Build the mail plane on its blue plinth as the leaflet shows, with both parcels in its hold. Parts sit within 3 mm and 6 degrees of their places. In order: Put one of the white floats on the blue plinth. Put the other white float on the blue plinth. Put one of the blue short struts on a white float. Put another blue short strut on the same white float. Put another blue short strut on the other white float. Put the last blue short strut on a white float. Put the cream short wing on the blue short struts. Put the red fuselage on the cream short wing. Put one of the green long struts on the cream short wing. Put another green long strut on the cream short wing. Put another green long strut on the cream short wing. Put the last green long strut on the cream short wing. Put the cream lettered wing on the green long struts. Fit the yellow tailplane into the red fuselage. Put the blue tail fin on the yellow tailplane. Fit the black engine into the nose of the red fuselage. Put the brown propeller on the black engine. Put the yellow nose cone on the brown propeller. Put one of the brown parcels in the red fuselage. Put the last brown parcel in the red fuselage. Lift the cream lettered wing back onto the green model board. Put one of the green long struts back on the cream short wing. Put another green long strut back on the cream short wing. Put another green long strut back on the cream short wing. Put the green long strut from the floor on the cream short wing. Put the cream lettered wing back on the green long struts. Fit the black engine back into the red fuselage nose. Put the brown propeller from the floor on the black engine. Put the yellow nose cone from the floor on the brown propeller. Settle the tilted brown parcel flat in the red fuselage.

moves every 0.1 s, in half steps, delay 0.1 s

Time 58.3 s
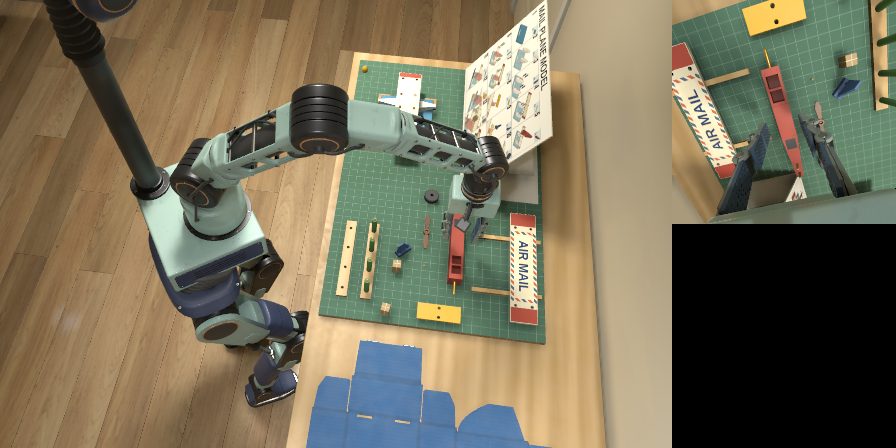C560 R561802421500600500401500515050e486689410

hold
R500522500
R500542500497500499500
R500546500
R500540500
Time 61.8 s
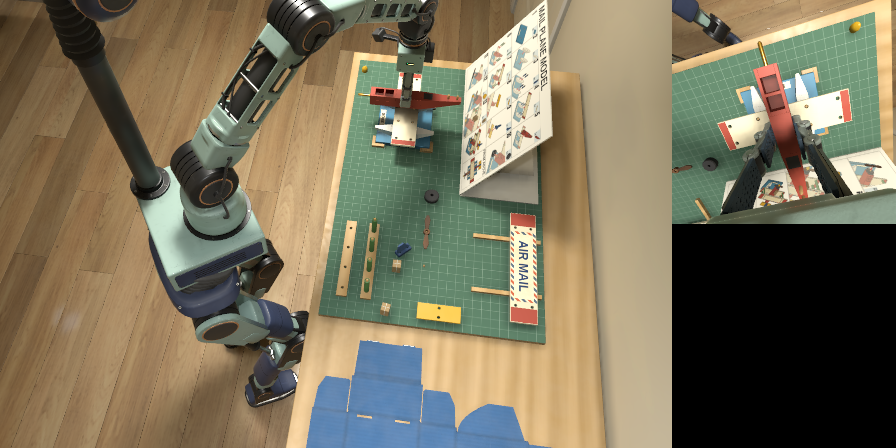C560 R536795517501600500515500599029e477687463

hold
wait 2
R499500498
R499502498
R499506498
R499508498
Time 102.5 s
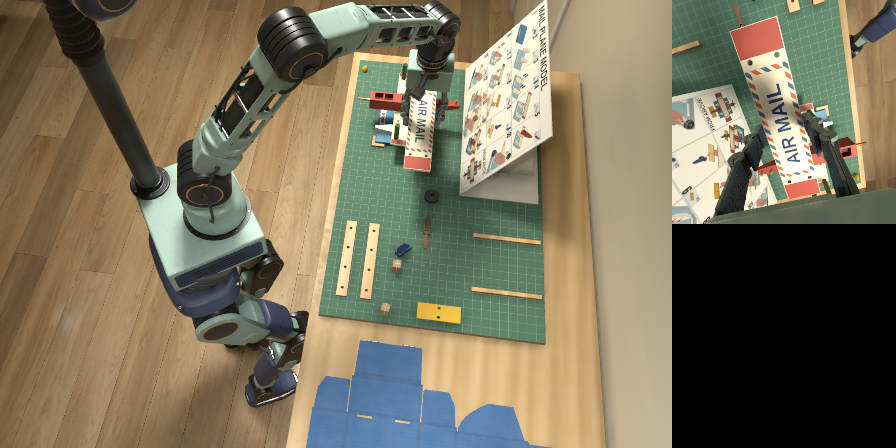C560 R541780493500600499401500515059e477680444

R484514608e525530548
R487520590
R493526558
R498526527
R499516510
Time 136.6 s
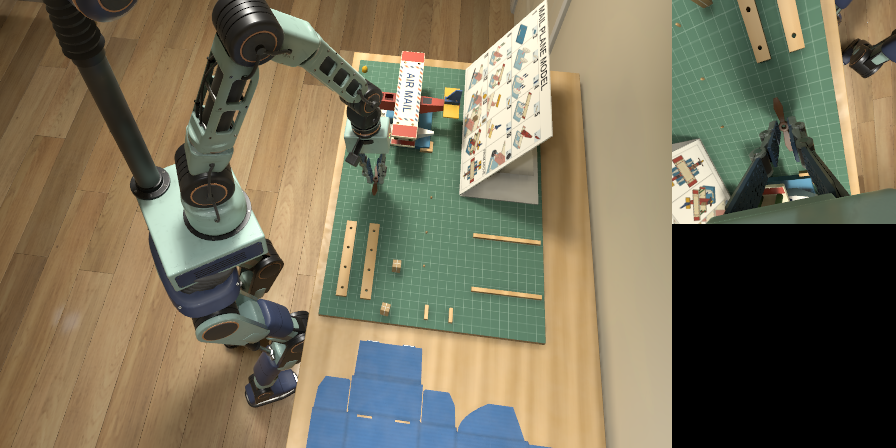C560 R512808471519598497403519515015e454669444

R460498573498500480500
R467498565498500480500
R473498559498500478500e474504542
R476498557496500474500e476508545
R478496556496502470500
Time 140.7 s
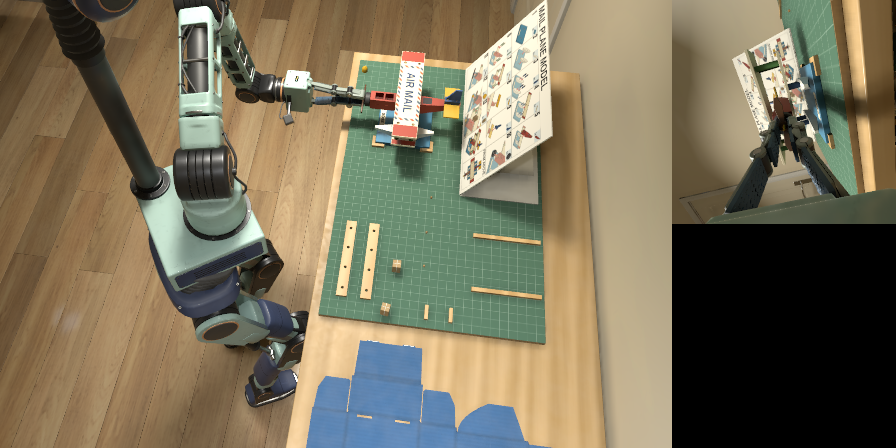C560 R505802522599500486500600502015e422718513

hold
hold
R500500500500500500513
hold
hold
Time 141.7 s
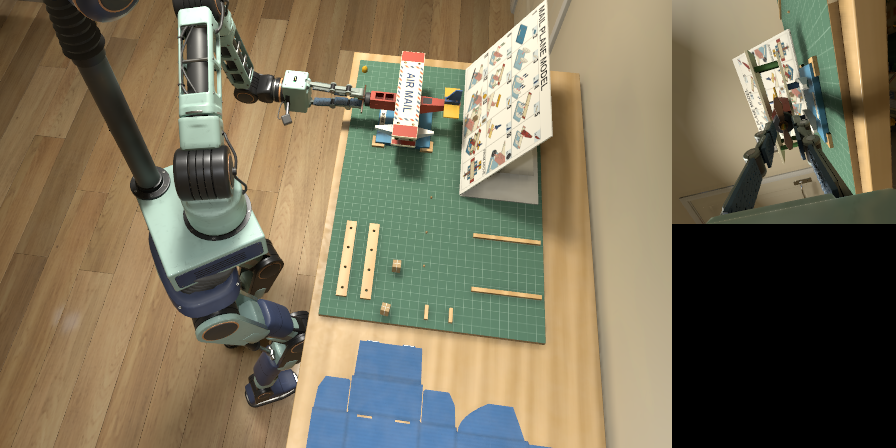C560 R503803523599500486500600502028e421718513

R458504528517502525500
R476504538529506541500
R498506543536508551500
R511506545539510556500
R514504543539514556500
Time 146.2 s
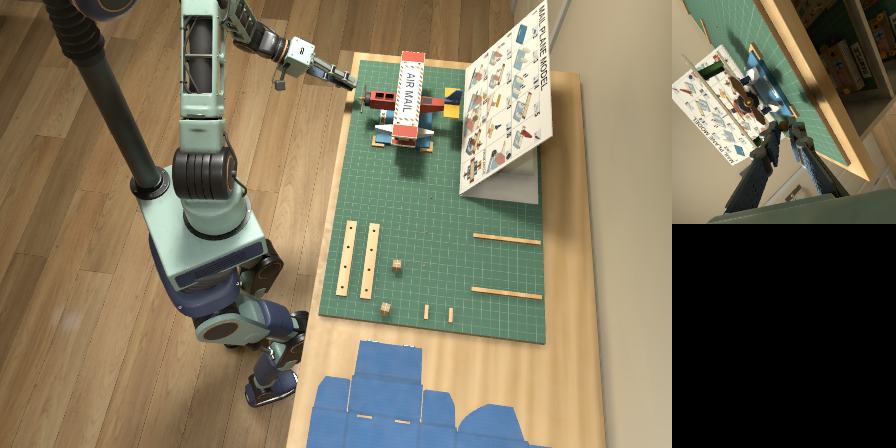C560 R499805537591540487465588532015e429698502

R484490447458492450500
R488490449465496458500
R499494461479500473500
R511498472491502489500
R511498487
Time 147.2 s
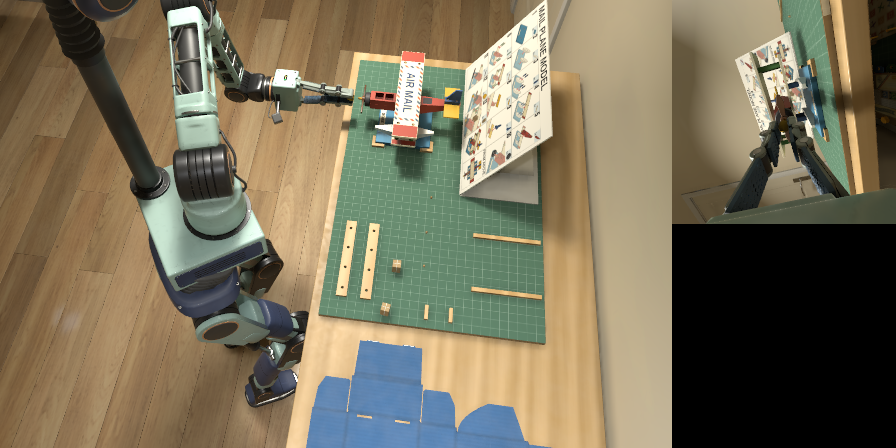C560 R498802523599500486500600501015e415718513

R507502500
R509502499
R508500498499500498500
R508500498
R509500499
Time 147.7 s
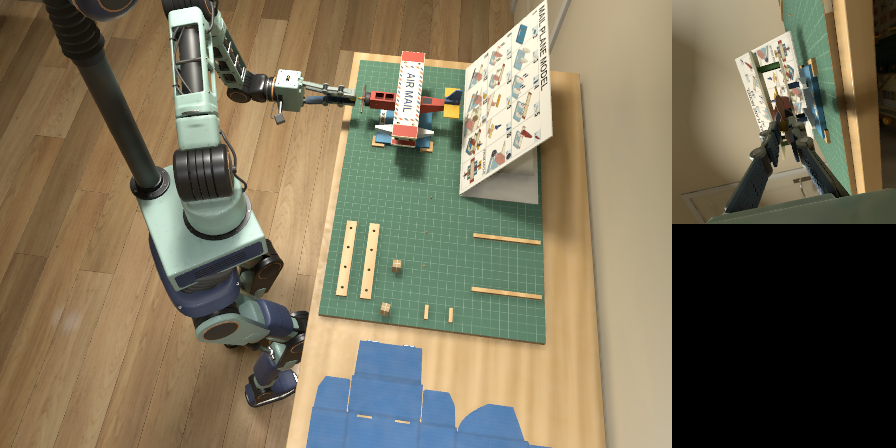C560 R499802523599499486501600501015e416719513

R512500500
R512500500
R511502498
R511502498
hold
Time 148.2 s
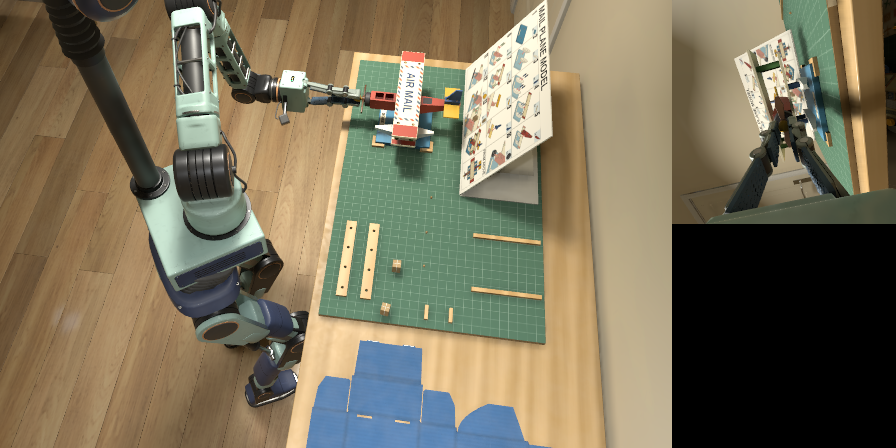C560 R503803523599499486501600501015e418719513

hold
R502500499
R504500500
hold
hold
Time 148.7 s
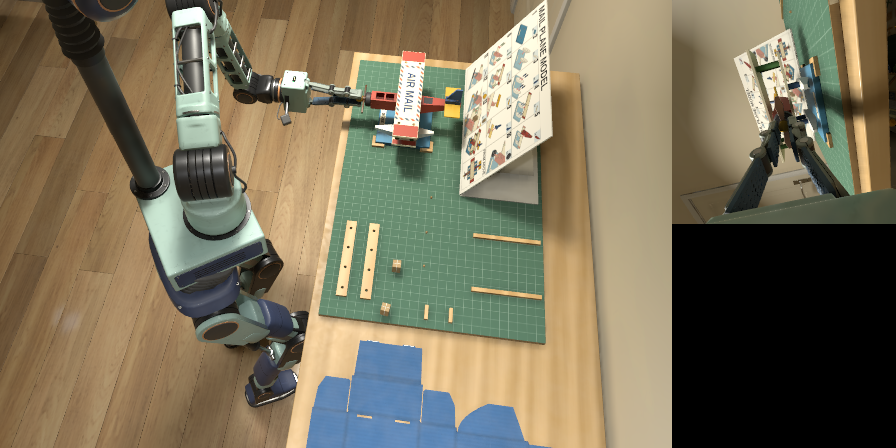C560 R503803523599499486501600501015e418719513

hold
R500500500500500500513
hold
hold
hold
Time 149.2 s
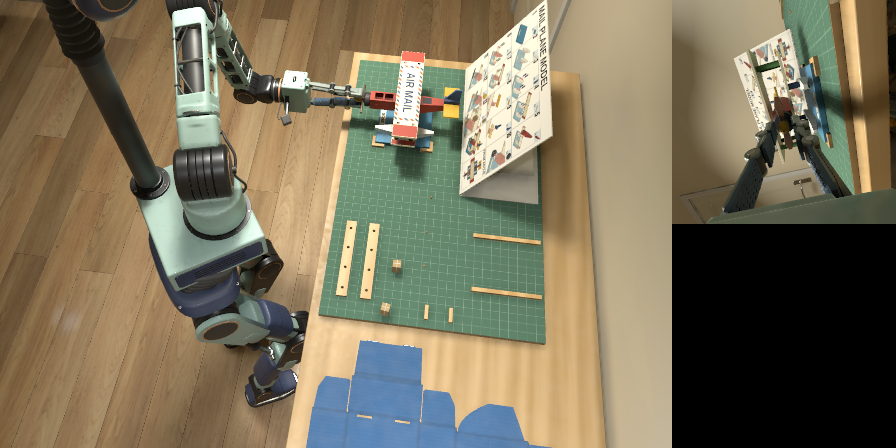C560 R503803523599499486501600501028e418719513

R491500501
R474500504
R456500501502500508500
R446502493504500519500
R455504476511502533500
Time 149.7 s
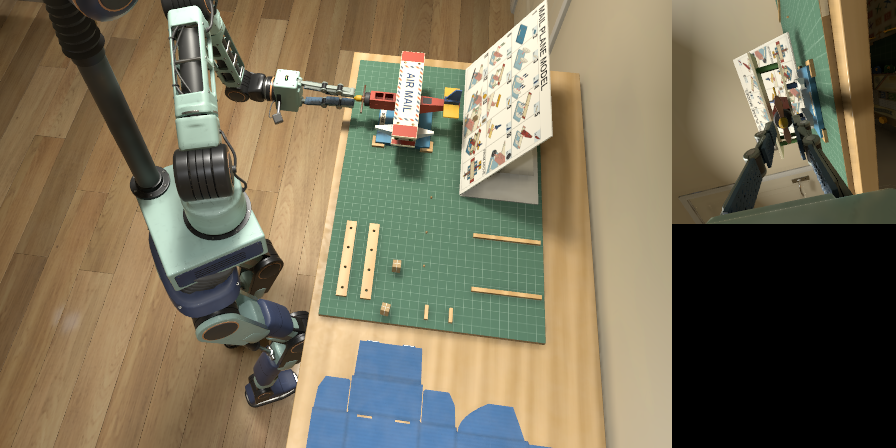C560 R497803523599504486497600502028e416717512

R478508460517502551500
R497510448521504562511
R503508447523508565500
R507508446524512567500
R509508445527514563500
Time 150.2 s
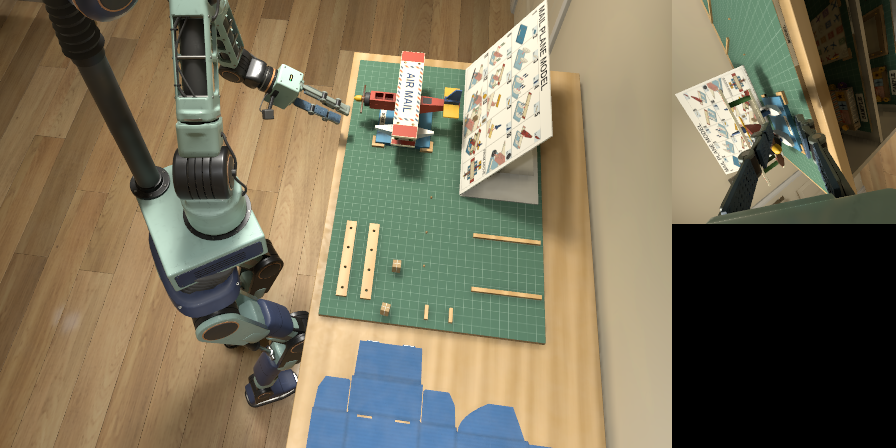C560 R492805511583554488448583520039e426688492

R514504438527520561500
R517504429527526556500
R523504423527530549500
R527502418525534541500
R530498414521538534500
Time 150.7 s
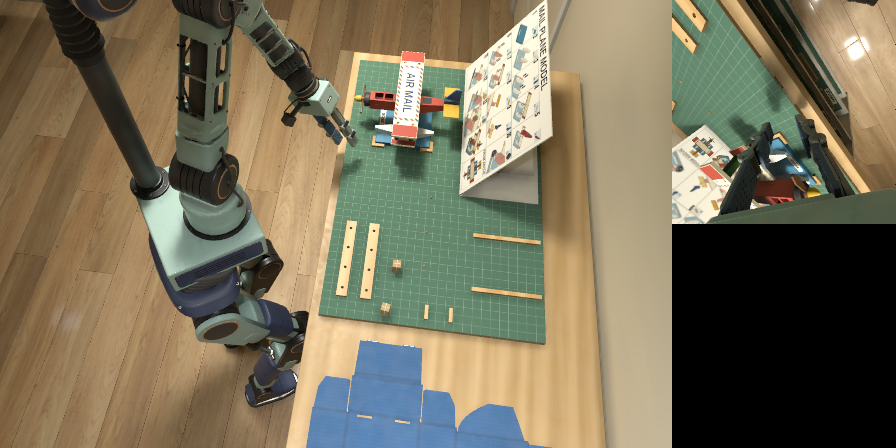C560 R497806491542590494424539552039e441669460

R533498408518540529500
R538498400516544526500
R540498389515550524500
R542496384512552521500
R542494384508552516500
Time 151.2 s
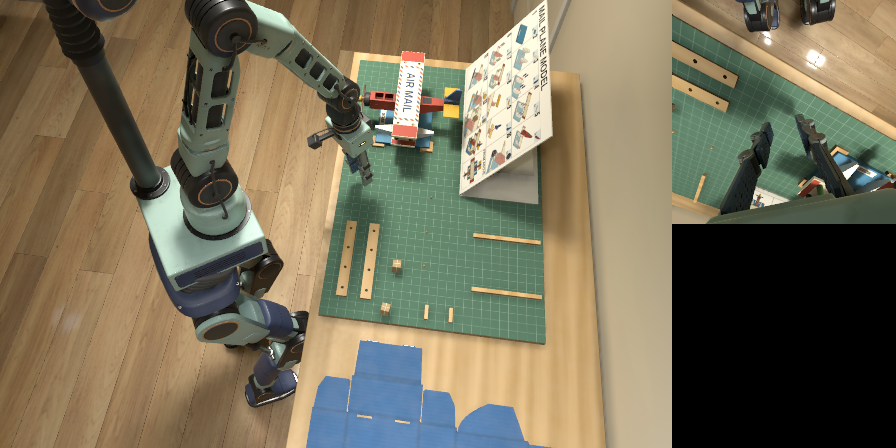C560 R507806464516599499447510584039e448666442

R543494382506552513500
R542494381505552511500
R541494379503554510500
R539494383501552509500
R535496388500544507500
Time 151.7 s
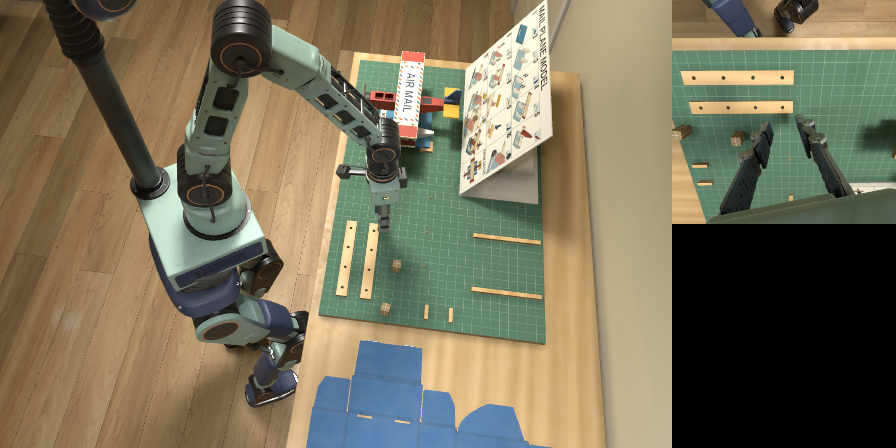C560 R519804431504600500494500600039e457668433

R531500397500532504500
R523508423499518503500
R512518455498508501500
R506520480
hold
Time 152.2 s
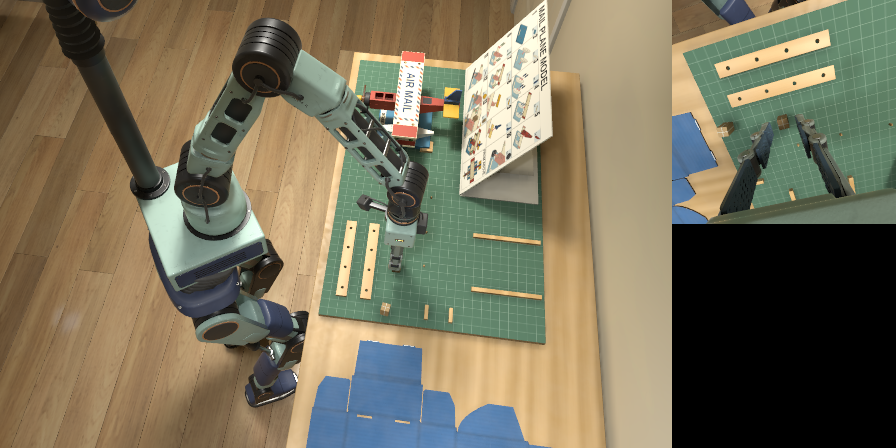C560 R525806410500600501515500599039e466672427

R500500500499500498500
hold
hold
R500516500
R500532500
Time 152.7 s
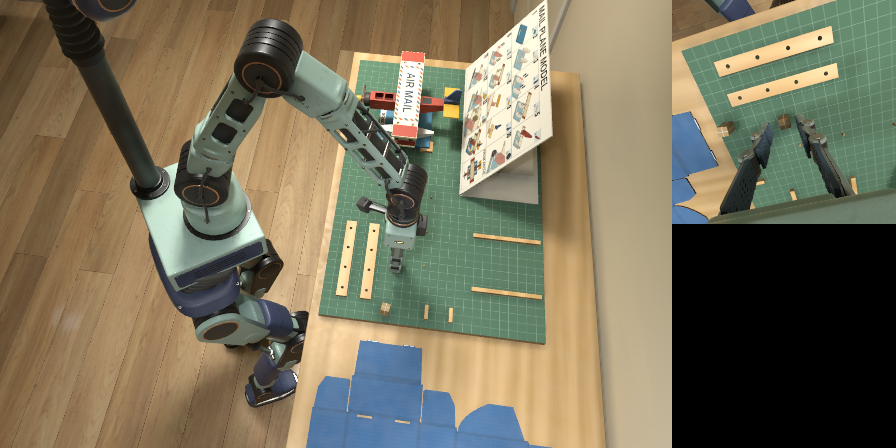C560 R525807410501600500515500599039e467672427

R501534502
R501522502499500498475
R498510501
hold
hold
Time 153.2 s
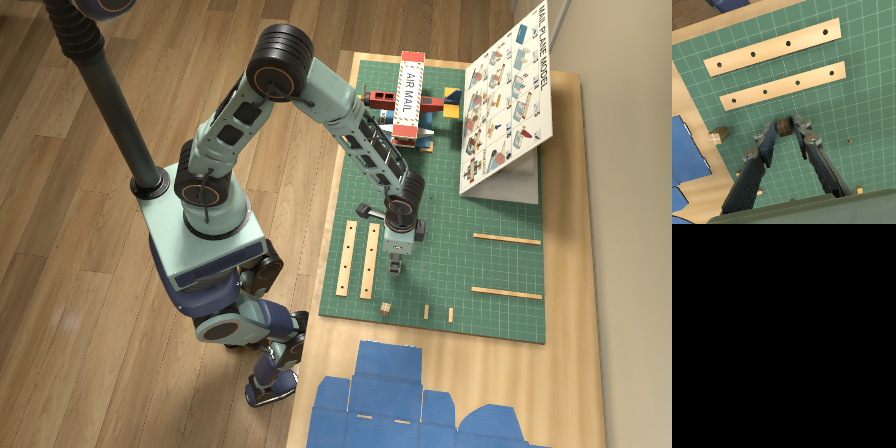C560 R525813410501600499515500599018e471675427

R500500500
R500500500500500500493
R500498500
R499486503
R495472510
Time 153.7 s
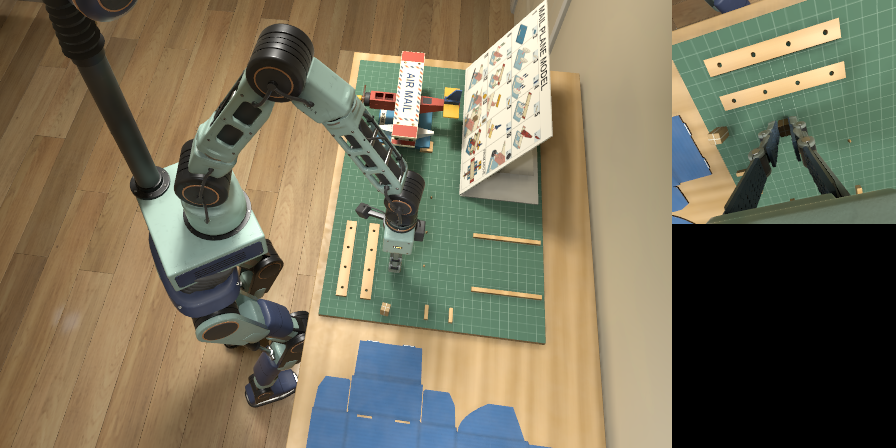C560 R525812410501600499515500599018e471675427

R484464535
R474464565
R468466590
R466466605
R466468614
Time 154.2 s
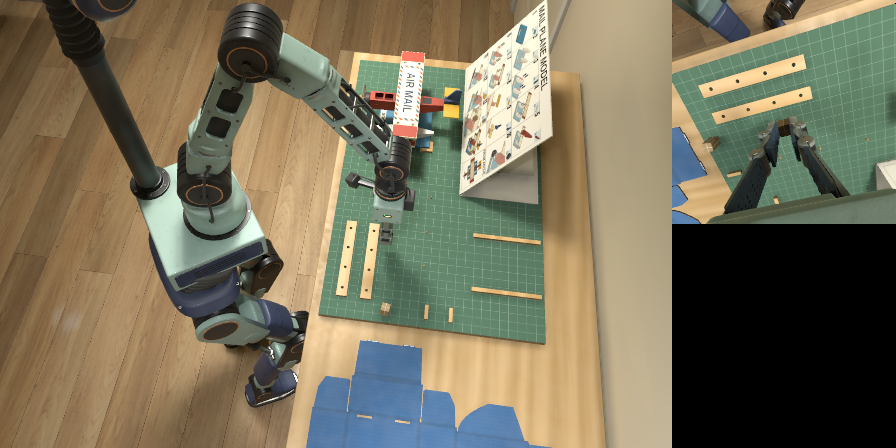C560 R519803426502600499515501599018e460669432

R472472615
R480474613
R483472618
R489474617
R495474620
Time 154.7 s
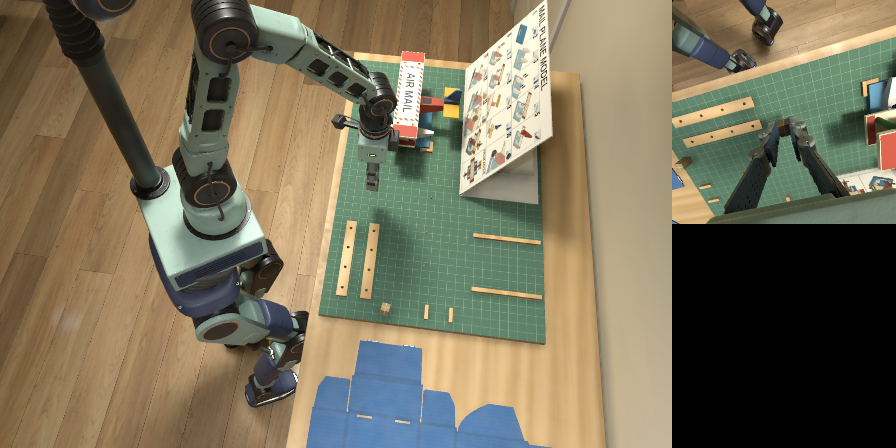C560 R512794462502600499515501599018e449666440

R502474618
R507474620
R513476618503500501500
R521476616
R529478613
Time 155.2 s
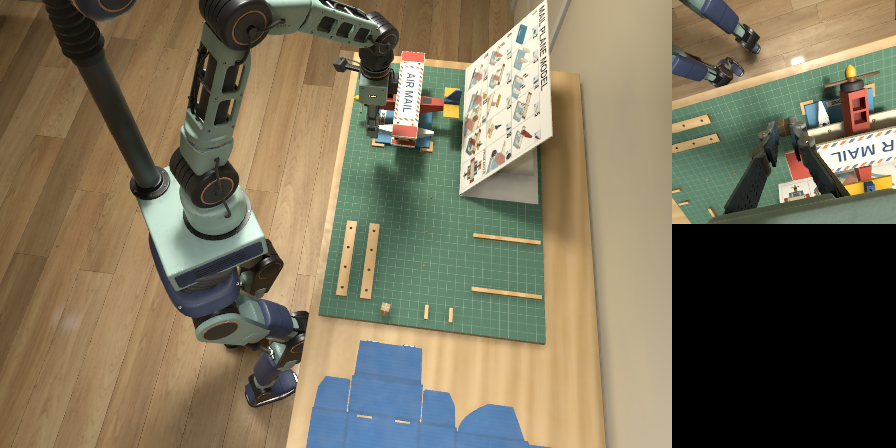C560 R515787494501600499515501599018e455670451

R535482612
R539490598
R538498578
R526510547
R512520521
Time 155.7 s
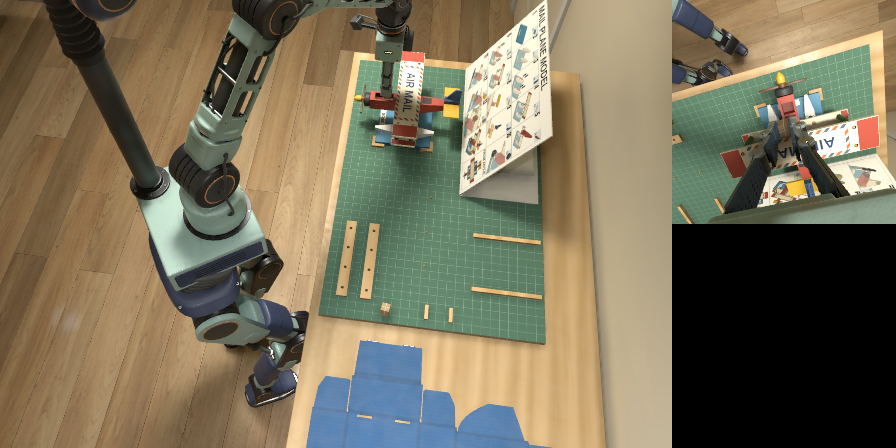C560 R524785518501600499515501599018e465679464

R506514506
hold
hold
R500500500
hold
R497502499
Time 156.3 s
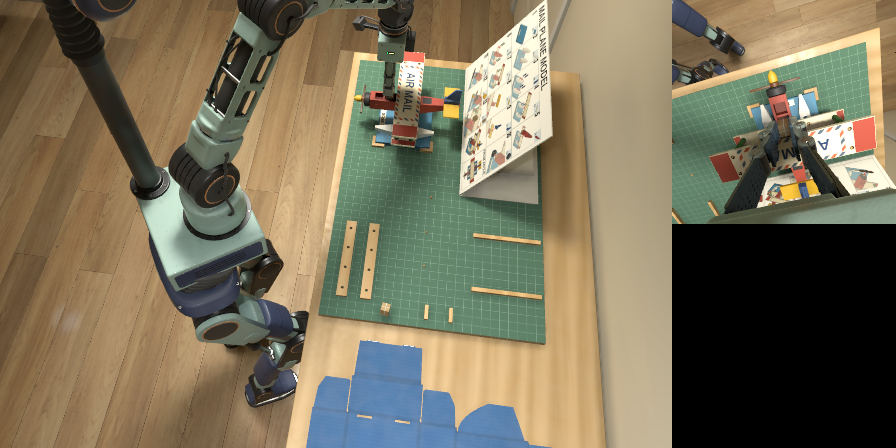C560 R525787519501600500515500599018e466680465

R496504500
R497506499
R500510500
R500510500
R500510500
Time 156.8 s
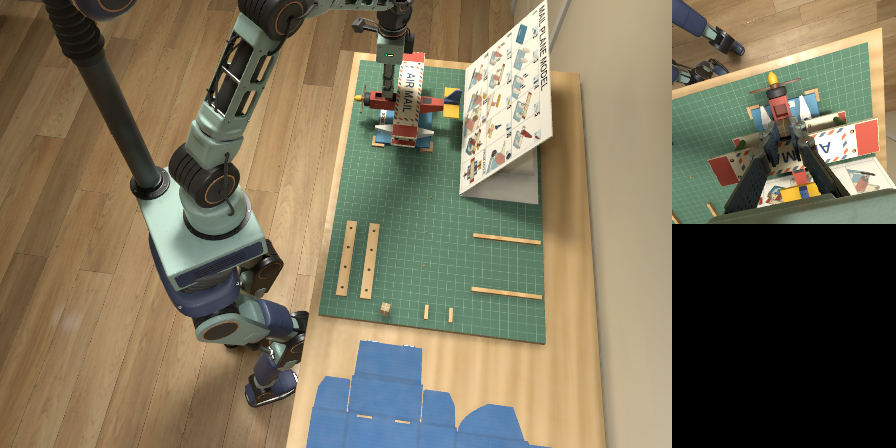C560 R524789519501600500515500599018e466680465

R500512500
R500512500
R500512500
R500510500
R500508500
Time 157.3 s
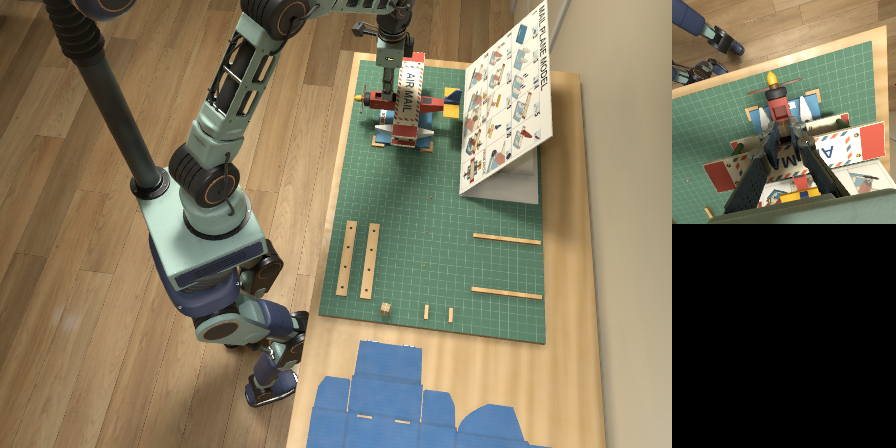C560 R524792519501600500515500599018e467681466

hold
hold
R499500498500500500513
hold
R500500500
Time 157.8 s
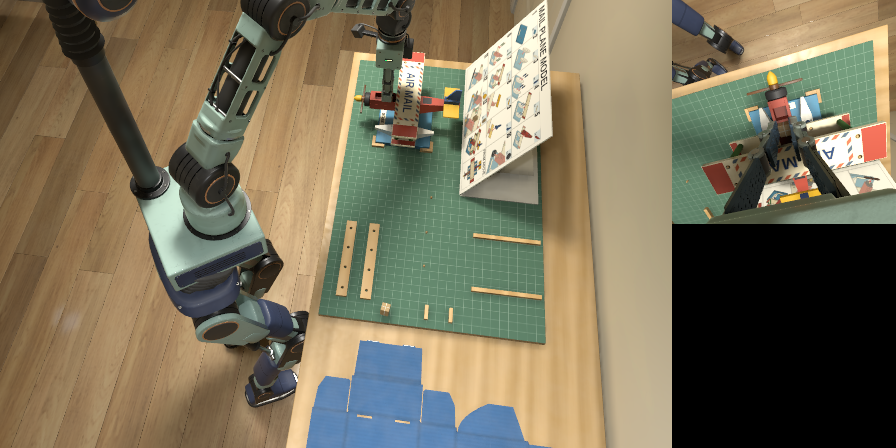C560 R524792519501600500515500599027e467681466

hold
R500490500
R500472500
R498456485
R498446459500502500500
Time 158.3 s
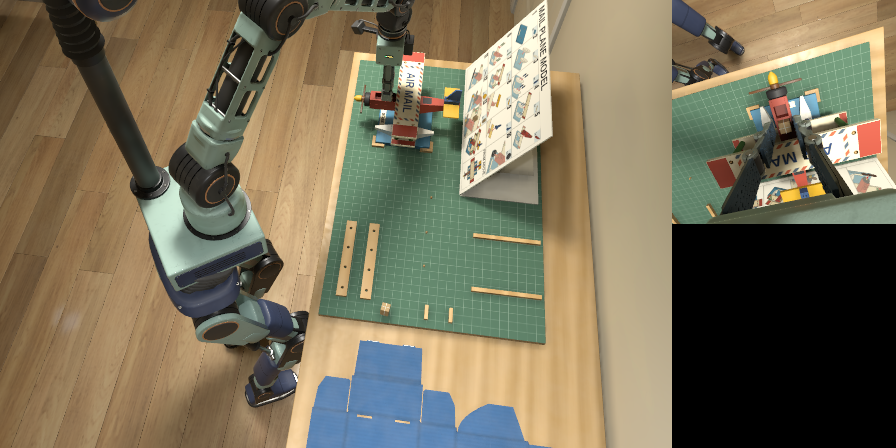C560 R524787518502600500515500599031e465679464

R498450427501502502508
R496464402501502502500
R494482386498504501500
R494494382498504501500
R495504384498504501500
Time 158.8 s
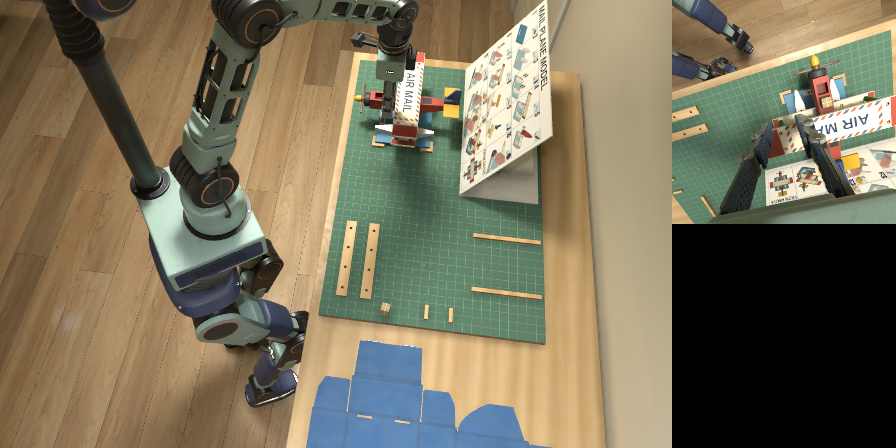C560 R523779494501600501518499598039e457671452

R496508378498504501500
R496512381498504501500
R496516381498504501500
R497518383498504501500
R496520381498504501500
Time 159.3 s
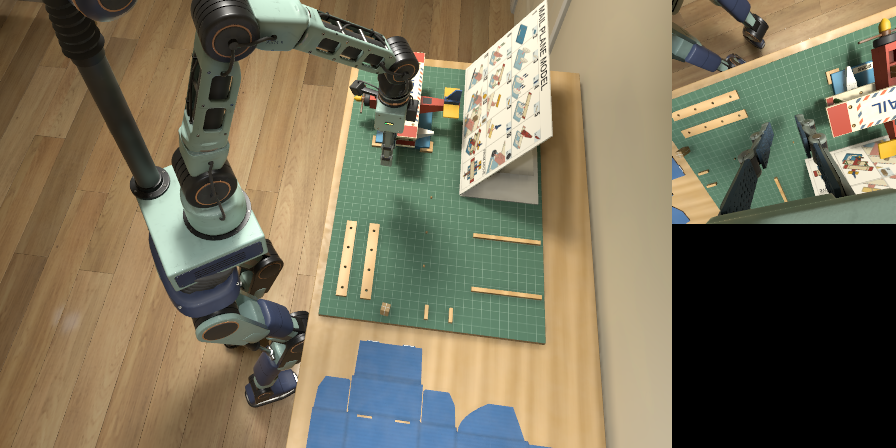C560 R521783458501600501522499598039e449666438

R496520385497504499500
R497524383497504499500
R497526383498504501500
R497526383500504500500
R496528385499504498500
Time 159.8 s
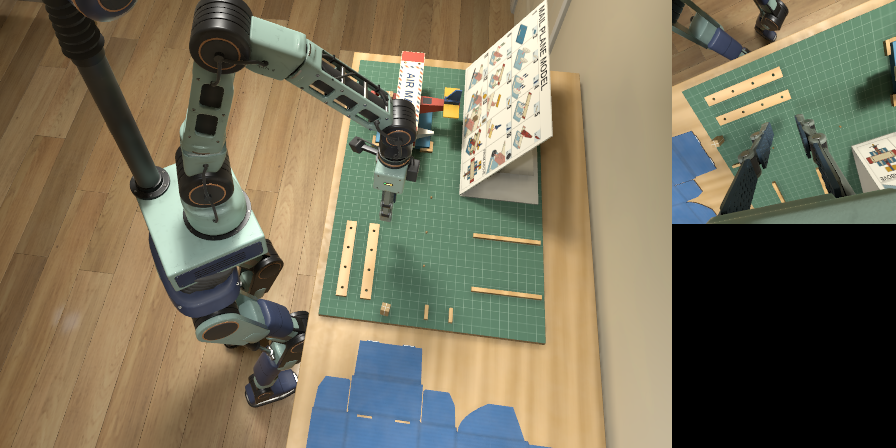C560 R520789425501600501525499597039e450666432

R494530386497504499500
R497534383498504501500
R498536384498504501500
R497538392
R496540404497502499500
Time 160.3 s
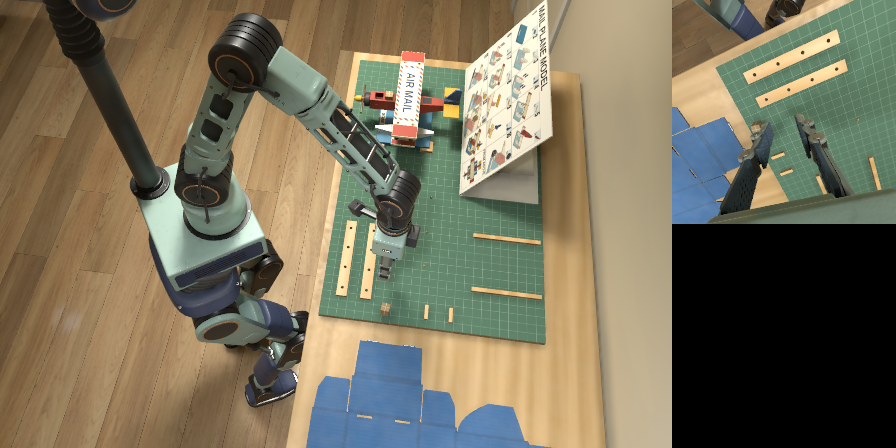C560 R519799394500600501528499596039e461670424

R498538427
R498536459
R500526484
hold
R500500500
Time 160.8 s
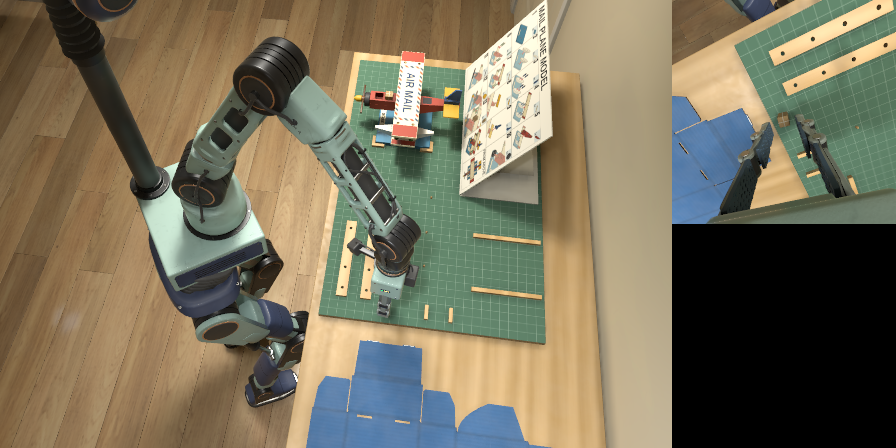C560 R518806383500600500529500596039e468674419

hold
R500500500
R500510500
R500524500502502499500
R502530499
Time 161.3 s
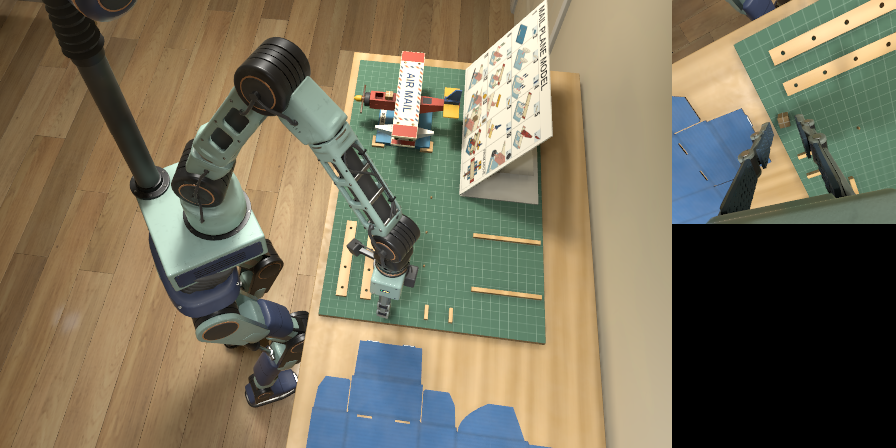C560 R518809383501600500530500596039e470675418

R500528500
R501518502500500500475
hold
hold
hold
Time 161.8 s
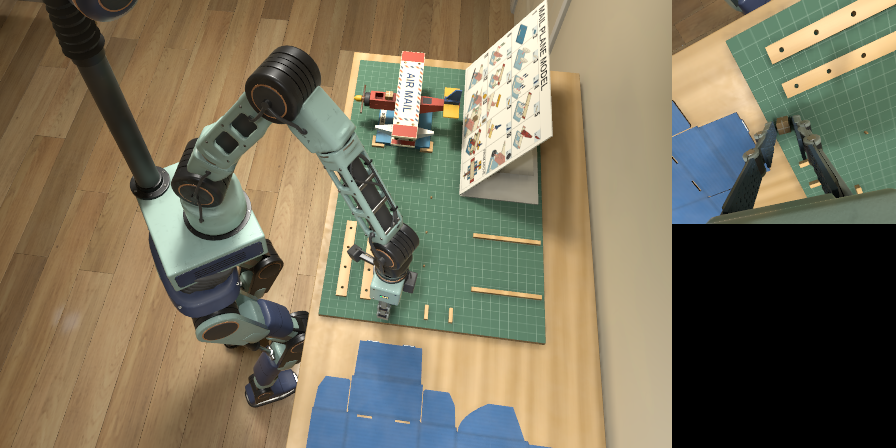C560 R518813383501600500530500595023e473676417

hold
hold
R498492501500500500493
R499478505500500500504
R495470522
R490468548
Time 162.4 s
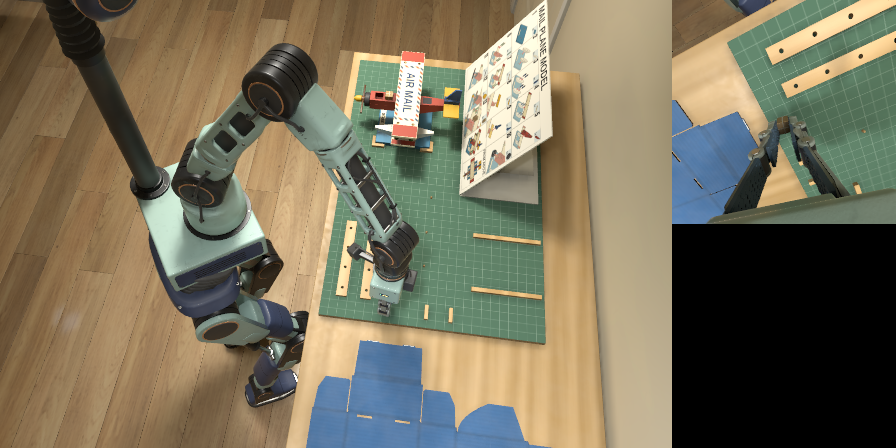C560 R518810384501600500530499595018e469674419

R486468577498498501500
R484468601
R482470614500496500500
R485472614503496501500
R486472616503496501500
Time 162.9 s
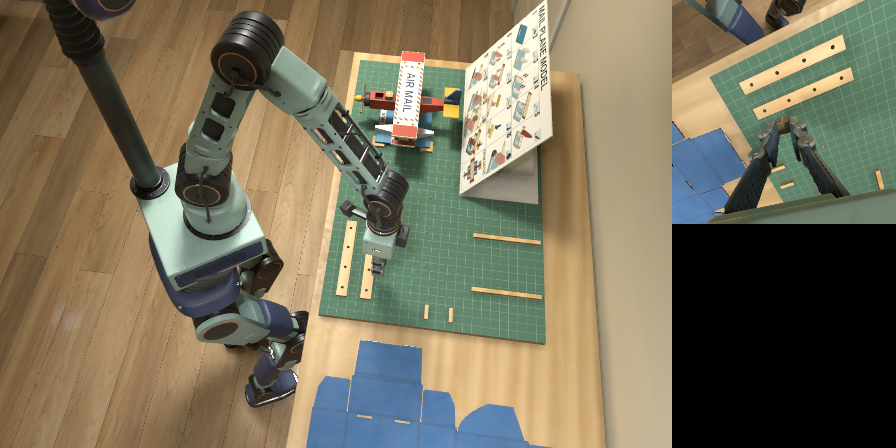C560 R515802406501600499528501596018e458668428

R489474617501496502500
R491476616501496502500
R495476620503494501500
R497478619
R496478617503496501500
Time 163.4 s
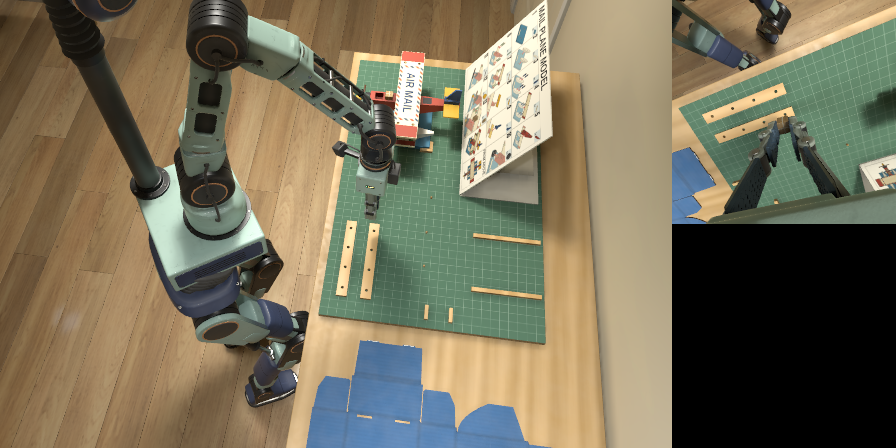C560 R512795438501600499524501597018e447665435

R499480618503496501500
R503480620501496502500
R506480618500496500500
R508480617502494499500
R508482617
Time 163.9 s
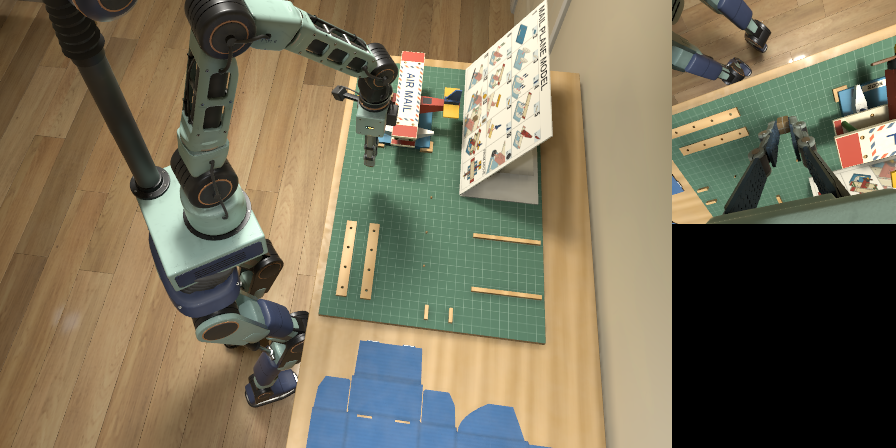C560 R512788474501600499520501598018e449667444

R511484618503496501500
R514484620
R519486617502496499500
R520492610502496499500
R519500594
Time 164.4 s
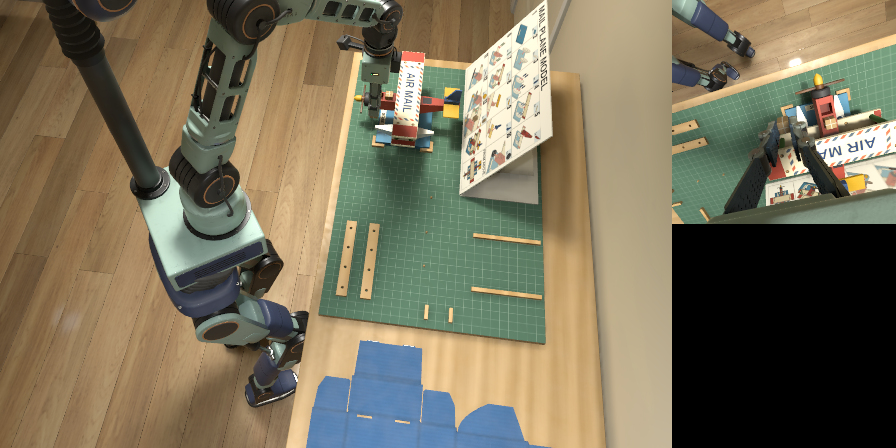C560 R516784504501600500517500599018e456672455

R515508568
R509518539
R505518516502498499500
R502510503
hold
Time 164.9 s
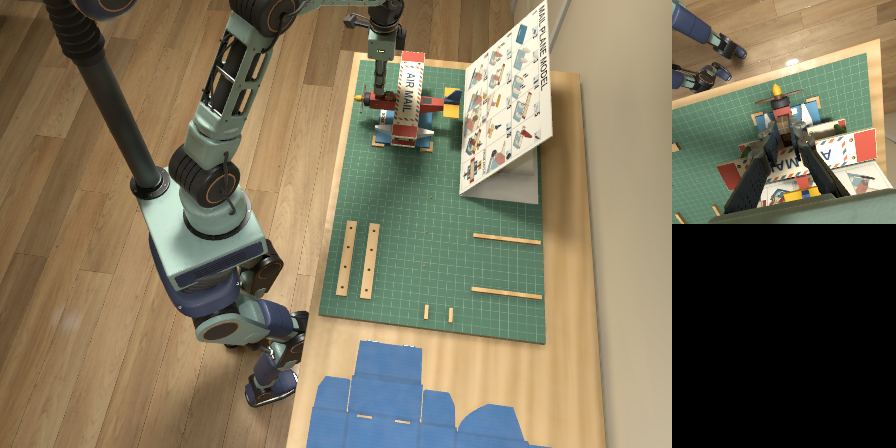C560 R519787520501600500515500599018e463678465

hold
hold
hold
R499502498500502500500
R499504498
R499508498
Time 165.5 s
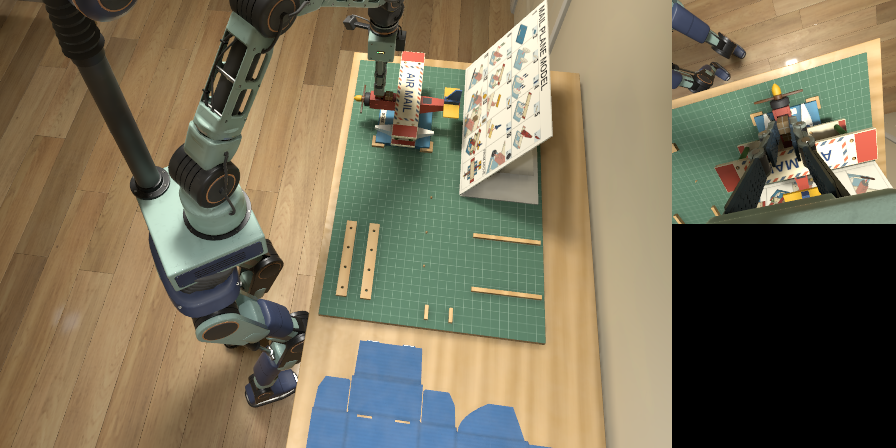C560 R519787519501600500516500599018e463678465

R500512500
R500512500
R500510500
R500512500
R503514501
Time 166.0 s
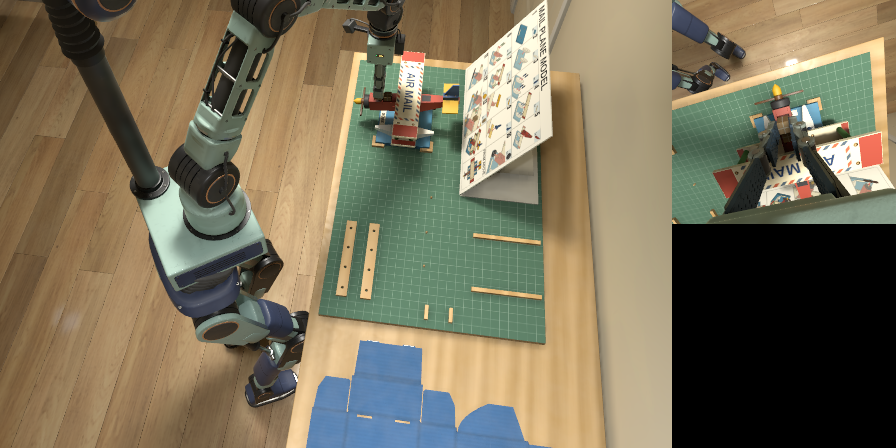C560 R519790519501600500516500599018e463679465

R503514501
R500510500
hold
hold
hold
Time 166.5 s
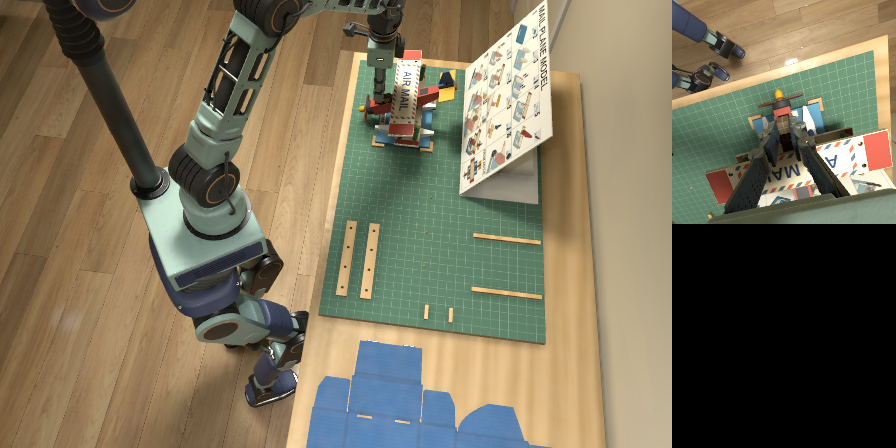C560 R519792519501600500516500599018e464679466

hold
hold
hold
hold
hold
